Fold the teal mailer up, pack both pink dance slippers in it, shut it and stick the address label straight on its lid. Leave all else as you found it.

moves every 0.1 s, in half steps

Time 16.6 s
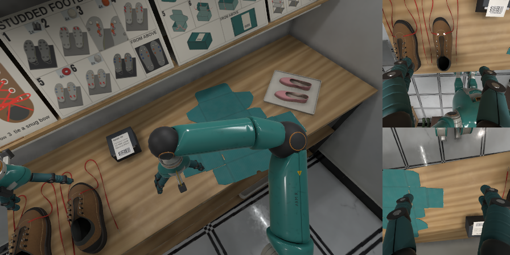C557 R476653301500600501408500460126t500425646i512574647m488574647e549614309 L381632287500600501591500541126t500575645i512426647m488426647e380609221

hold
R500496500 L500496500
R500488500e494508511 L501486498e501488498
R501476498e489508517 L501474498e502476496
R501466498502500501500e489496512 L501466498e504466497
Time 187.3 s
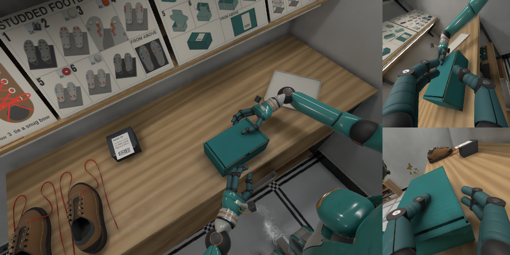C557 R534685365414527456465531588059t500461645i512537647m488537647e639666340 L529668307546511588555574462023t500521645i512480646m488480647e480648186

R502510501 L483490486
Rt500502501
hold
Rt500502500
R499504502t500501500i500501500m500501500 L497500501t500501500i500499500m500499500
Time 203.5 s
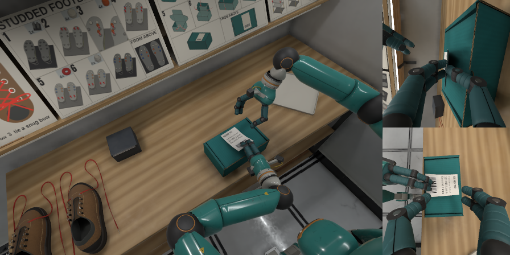C557 R536656356458587474447500585059t500461645i512537646m488538647e624628338 L535677339473533591519594472000t500507644i512495646m488495646e484636260

R496504500499516495500t500504500i500496500m500496500 Lt500481490i500518490
R492508498497534489500t500512500i500488500m500488500
R487514495495552481500m500488500
R481518493494568475500t500512500i500488500m500488500
R479520492493574473500t500503499i500497499m500497499
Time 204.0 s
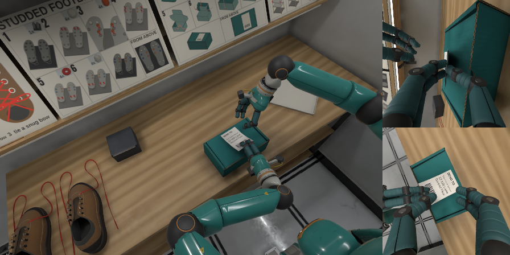C557 R532659355464592488491509599034t500474645i512525647m488525647e623628338 L535677339473533591519594472000t500507644i512495646m488495646e484636260

R479520492493574473500t500511497i500492498m500492498
R478518494493574473500t500502500i500498500m500498500
R478518494493574473500t500509498i500493499m500493499
R480520495493574473500t500498502i500500501m500500501
R480520495495572474500t500503500i500497500m500497500
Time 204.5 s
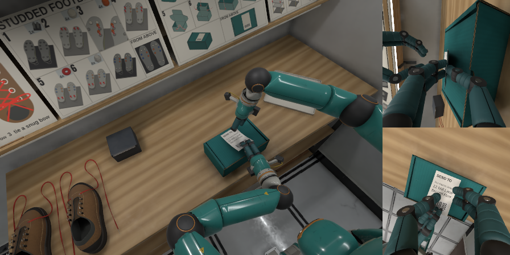C557 R527665354486599500560508580023t500480644i512520646m488520646e609625336 L535677339473533591519594472000t500507644i512495646m488495646e484636260

R480522495495566476500t500496502i500502501m500502501
R483526497494558478500
R490530497496536486500
R498534496499516495500e490508494
R502538497e501512498
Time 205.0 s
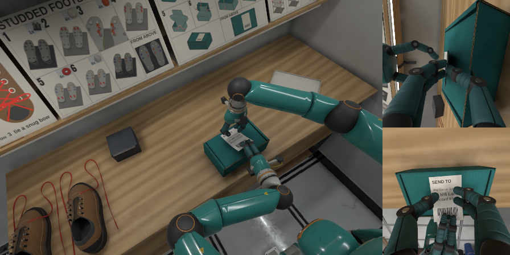C557 R525673353500600499585500553027t500477646i512521646m488522647e596625331 L535677339473533591519594472000t500507644i512495646m488495646e484636260

R501536498
R501528498
R501522498
R500518500
R500516500
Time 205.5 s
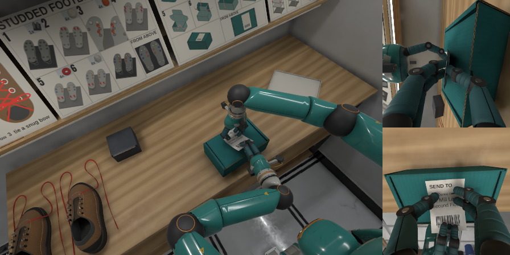C557 R525679352500600500585501553027t500477646i512522646m488521646e597629330 L535677339473533591519594472000t500507644i512495646m488495646e484636260

R501516498
R501516498
R501516498500500500500m500502502
hold
Rm500502502
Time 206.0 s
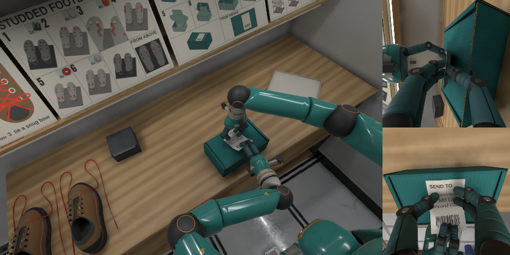C557 R525680352500600500585500553027t500477645i512522646m488521645e597629330 L535677338473533591519594471000t500507644i512495646m488495646e484636260

Rt500499500m500503502
Lt500486493i500514493m500513494
R501510498 Lt500495498i500505498m500505498
R501506498m500503503 L499498502t500501500i500499500m500499500
L498498503t500502500i500498500m500498500
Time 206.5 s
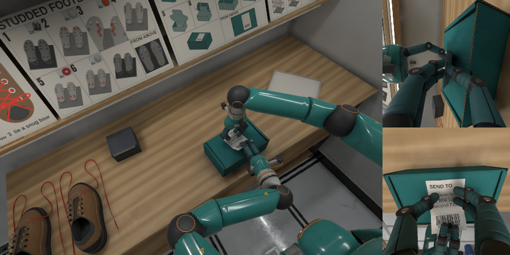C557 R525680352500600500585500553027t500477645i512522646m488521646e597629330 L535677339474533591519594472000t500508645i512494647m488494647e484636260

Rm500504502 L498498503t500503500i500497500m500496500
R502508501m500504502 Lt500504500i500496500m500495500
Rt500498500 L499500502t500509500i500490500m500490500
R502510501 Lt500510500
R502512501t500498501 Lt500509500
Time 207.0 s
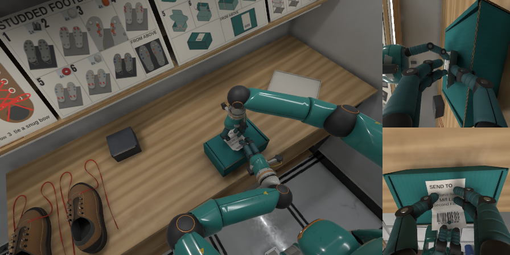C557 R525680352500600500585500553028t500476645i512521646m488522647e597629330 L535676339473532591519594472016t500518645i512485647m488485646e484636260

R502514501m500504501 Lt500507500i500497500
Rt500500501
R502516501 Lt500504501
Ri500501500m500504500
Rt500500501 L500500500t500502501
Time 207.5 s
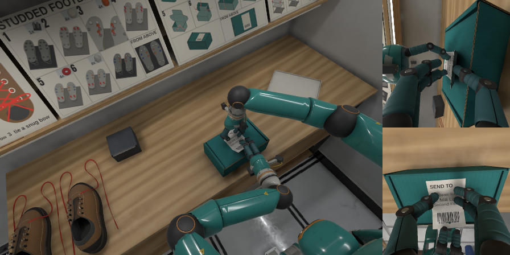C557 R525680352499600500585501553028t500477646i512522646m488523647e597629330 L535677339473533591519594472022t500523645i512483647m488483647e484636260

Rt500500501 L501500498t500501501
Rt500499500i500500501 L504500498t500499501
Rt500499500m500502501 L505500496t500498501
L507500492t500497500
L508500491t500496500
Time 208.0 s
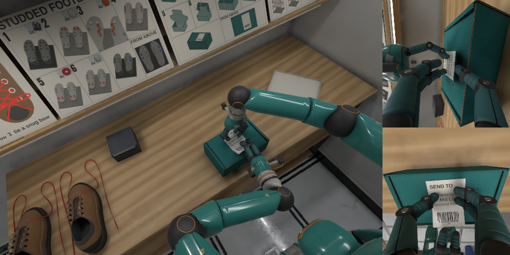C557 R525680352499600500585501553029t500476645i512522646m488523647e597629330 L535677337473532591519594472024t500525647i512483647m488483647e484637259

R502514501m500502501 L510498487t500494499
Ri500501502 L512498484t500493498
Rm500501501 L515498483t500492497
L515498483e504498505
L514496480t500492497
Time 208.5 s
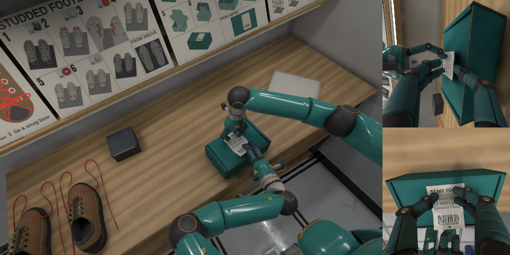C557 R525680352500600500585500553028t500477645i512520646m488523647e597629330 L537677334473532591518594472022t500522647i512483647m488483647e485638260

Ri500504502m500501500 L515496479
L517496475t500492497
Rt500500501i500505502 L516494477t500492496
L512496484
hold
